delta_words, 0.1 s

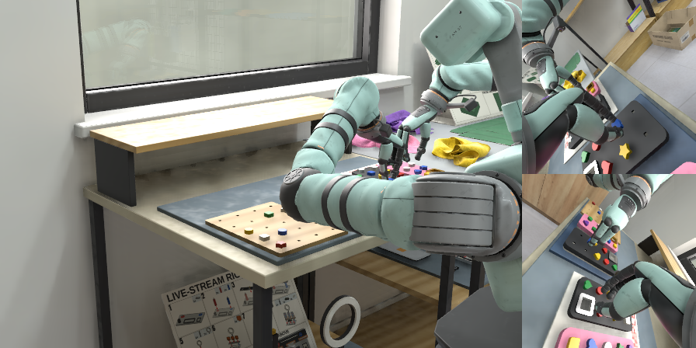R 340 394 1494, -2 100 -1, -95 -2 -32, 15, tips 12 25 104, 18 53 105, 3 53 106. L 270 407 1380, 1 100 0, -76 1 -65, 4, tips 13 -26 105, 14 -49 106, 5 -36 55. Base. Camera 479, 0 28 96, 100 0 0

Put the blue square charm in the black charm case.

R right 0 open 1t500500500i500499500m500500500 L right 8 down 10 away 7 tipaway 1 close 4t501491498i501510497m500500500 B500500500
